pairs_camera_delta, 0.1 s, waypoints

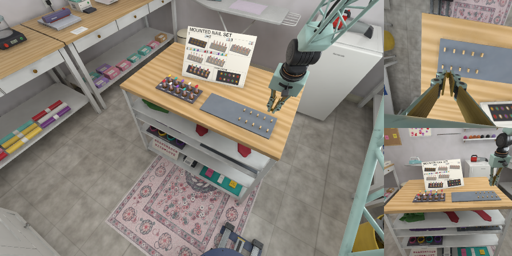R 409 -101 912, 9 47 88, -86 -41 30, 9. Camera 778, 0 -60 -80

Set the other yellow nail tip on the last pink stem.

position x=-30 y=-14 z=+3 rotation rx=-0.2 ry=+0.1 rz=-0.1 grip=-9
